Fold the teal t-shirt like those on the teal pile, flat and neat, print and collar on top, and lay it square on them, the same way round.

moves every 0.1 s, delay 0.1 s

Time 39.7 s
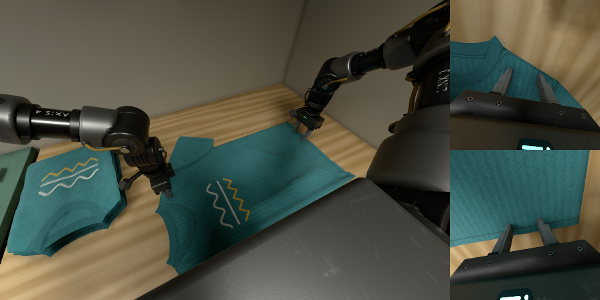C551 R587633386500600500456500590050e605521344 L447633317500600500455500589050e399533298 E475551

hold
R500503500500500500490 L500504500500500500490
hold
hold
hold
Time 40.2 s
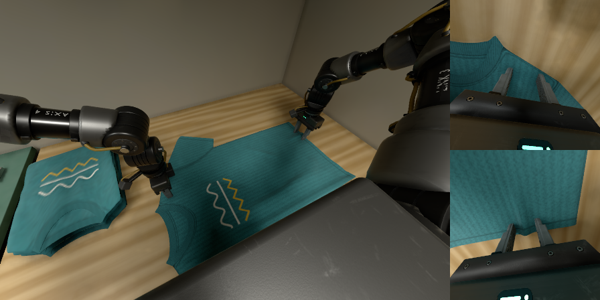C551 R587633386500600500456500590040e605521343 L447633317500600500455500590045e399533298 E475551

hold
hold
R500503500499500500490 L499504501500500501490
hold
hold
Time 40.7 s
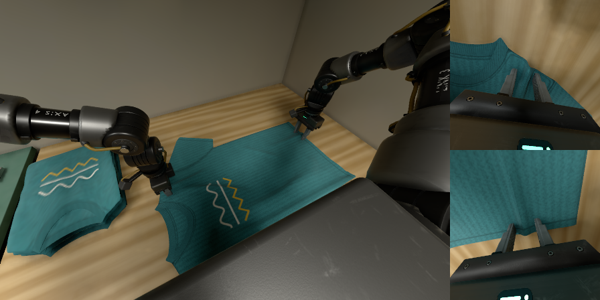C551 R587633386500600500456500590040e605521344 L447633317500600500456500590031e399533298 E475551

hold
hold
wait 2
R501503500500500500490 L499504501500499500490
hold
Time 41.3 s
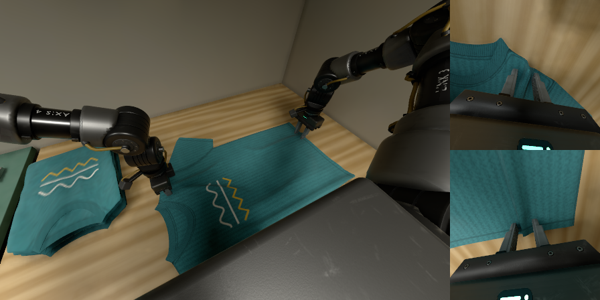C551 R587633386500600500456500590030e605521344 L447633317500600500456500590031e399533298 E475551

hold
R500503500
L499504501500500500497
hold
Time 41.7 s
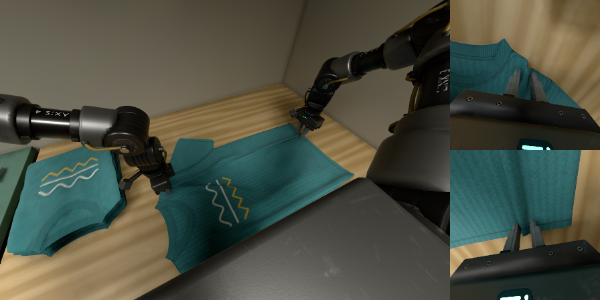C551 R587633386500600500456500590021e605521343 L447633317500600500455500589021e399533298 E475551

hold
hold
R500503500499500500490 L499504500500500501491
R500503500499500500490 L499504500500500501491
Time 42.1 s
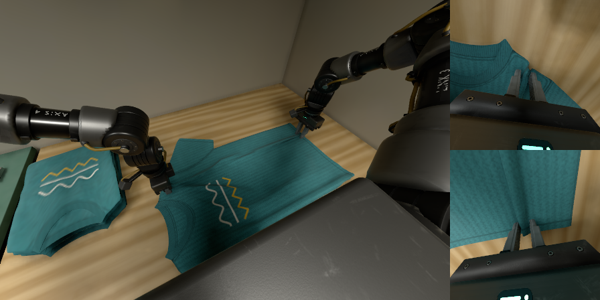C551 R587633386500600500456500590021e605521343 L447633318501600500455500589012e398533298 E475551

R500503500500500500490 L499504501500500500495
L499504501500500500495
hold
hold
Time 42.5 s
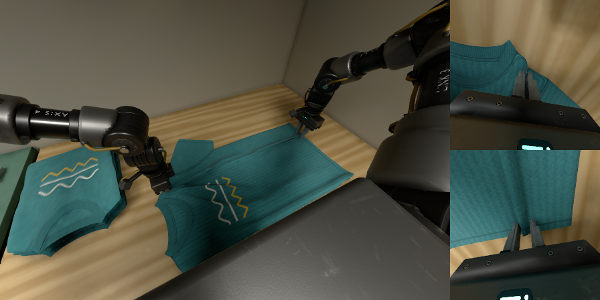C551 R587633386500600500456500590021e605521343 L447633318500600500455500589004e398533298 E475551

R500503500499500500491
R500503500499500500494 L499504500499500500490
R500503500499500500495 Le503499501
hold
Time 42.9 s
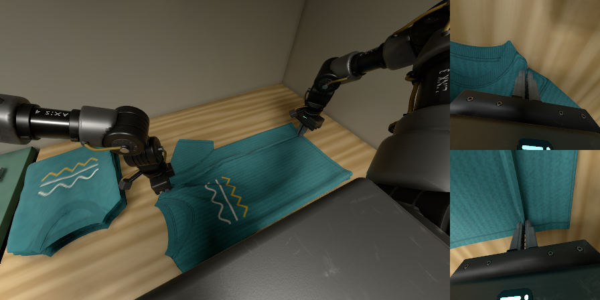C551 R587633386500600500456500590004e605521343 L447633317501600500455501589004e399532298 E475551

L499504501500500501500
R500503500500500500500
R500503500500500500490
hold
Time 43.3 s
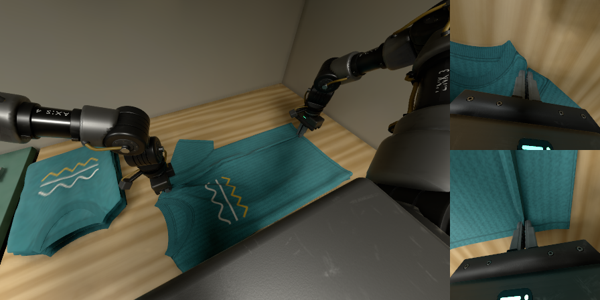C551 R587633386500600500456500590004e605521344 L447633318500600500455500589004e399532298 E475551

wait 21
R501503499 L499503500
R502501498 L500502499
R503499496499500500500 L501499496499500500500
R504496494498500499500 L502496493
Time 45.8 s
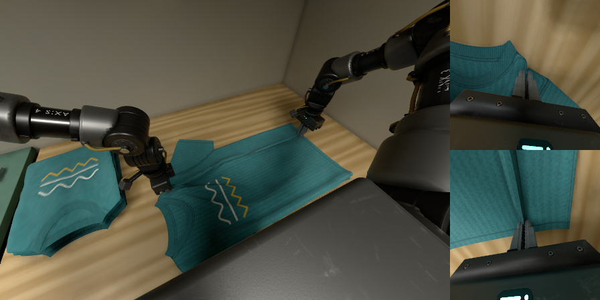C551 R587633385500600500456500590004e606521343 L448633317500600500455500589004e399532297 E475551

R505491491 L504492490499500499500
R507487488498500499500 L505488487498500499500
R509486485498500499500 L506486484497500499500
R509485484497500499500 L507484483497500499500
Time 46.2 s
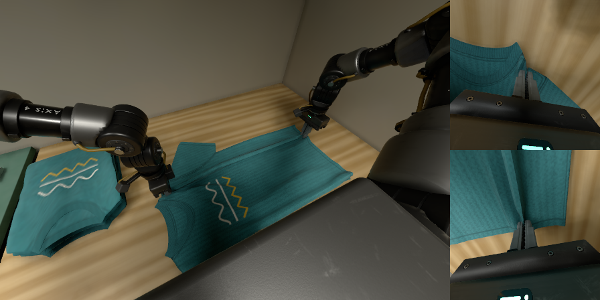C551 R590629381501600497456503590004e608518340 L449629312501600497456503590004e399529297 E475551

R509485483497500499500 L508484483497499499500
R509484483497500498500 L507484483497499499500
R509484483497500498500 L507484482498500498500
R509483483497500498500 L508484482498500498500
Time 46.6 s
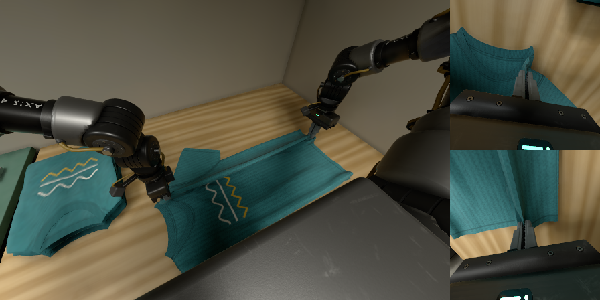C551 R593622374503600494456507589004e612514335 L452622305503600494455507589004e398525295 E475551

R509483483497500499500 L508484482497500499500
R509483483497500498500 L508484483496500499500
R509483483497500498500 L508483483496500498500
R508483484496500498500 L508483484496500498500
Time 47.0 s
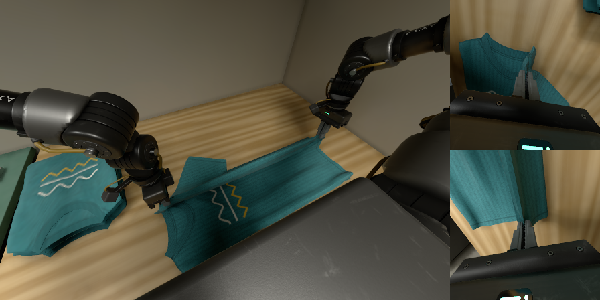C551 R597614366505599489456512589004e615508328 L456614297506599489455512589004e398519293 E475551

R508483484496500498500 L507483484497500498500
R508483484496500498500 L508483484497500498500
R508483484497500498500 L508483483496500499500e501488495
R508483484496500498500 L508483484496500499500e502486494
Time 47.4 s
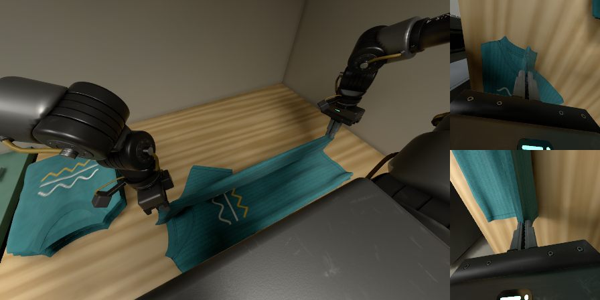C551 R601608361507599485456517588004e616504324 L459608291508599485456517588004e398516291 E475551

R508483484 L508483484496500498500
R508482484496500499500 L507482484497500498500
R508482484496500498500 L507483483497500499500
R508482484496500498500 L508483483497500499500
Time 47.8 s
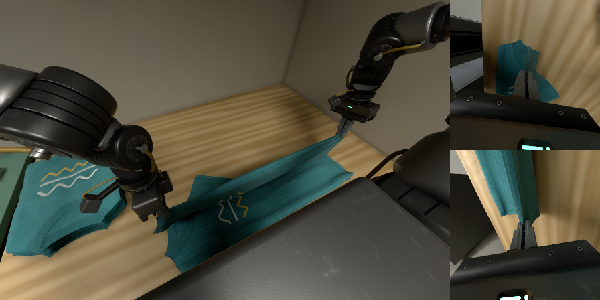C551 R604600353509597480457522587004e617498317 L463600284510598481456522587004e398509288 E475551

R508483484497500498500 L508483484496500498500
R508482484497500498500 L508482484496500498500
R508482484497500498500 L507482484496500498500
R508482484497500499500 L508482484
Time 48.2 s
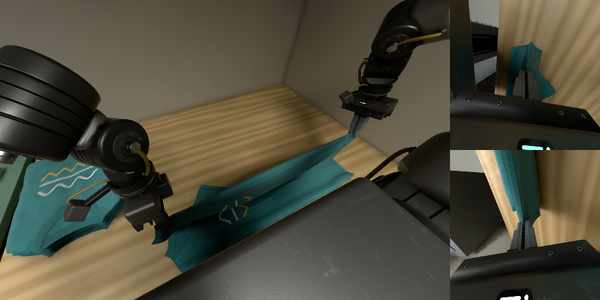C551 R607593347511597476457526587004e617494313 L466593278512597477457526586004e398506286 E475551

R508482484497500499500 L508482484497500499500
R508482484497500498500 L508482484497499499500
R508481483496500498500 L508482484496499498500
R507481484496499498500 L507482484496500498500e499490492
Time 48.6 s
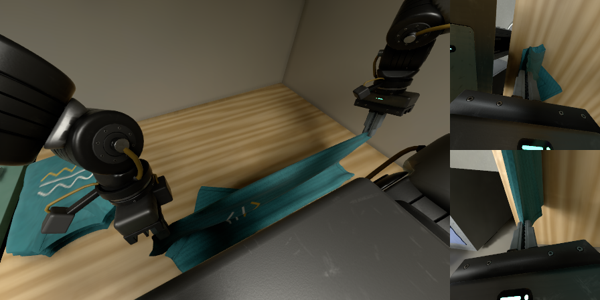C551 R611585340513595472458531585004e615488306 L469585271514595473457531585004e397502283 E475551

R507482484497500498500 L507482484497500498500
R508483485497500499500 L508483484497500499500
R508483486497500499500 L508484485497500499500
R506485488 L506485488497500499500
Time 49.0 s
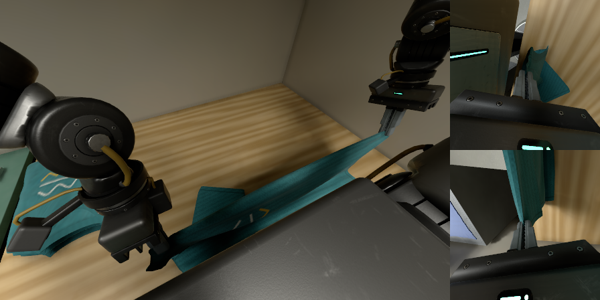C551 R614578334515594469458535584003e614484301 L472579265515594469458534584004e398498280 E475551

R504488490498500499500 L504488491
R503491492498500499500 L503492492498500499500
R503494496 L502495495
R502497498 L501497497
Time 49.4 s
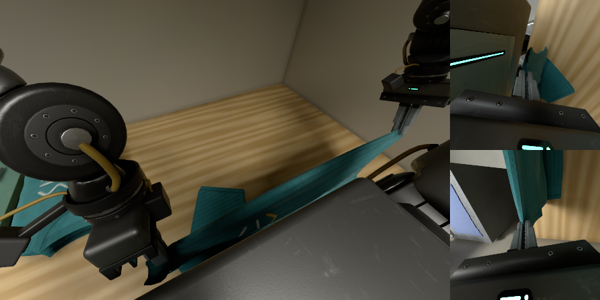C551 R616574330516593467459537583003e612481298 L474574261516593467458537583004e398496279 E475551

L501498499
hold
hold
hold
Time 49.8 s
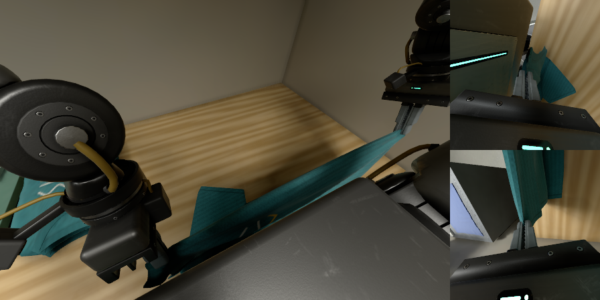C551 R616573330516593466459537583003e612481297 L475573261516593467458537583004e397496279 E475551

hold
hold
R499500500
hold
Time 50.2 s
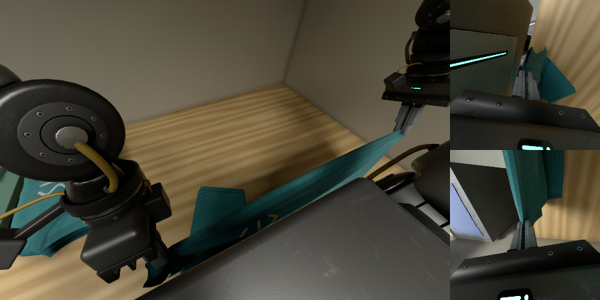C551 R616573330516593466459537583003e612481297 L475574261516593467458537583004e398496279 E475551

hold
hold
hold
hold
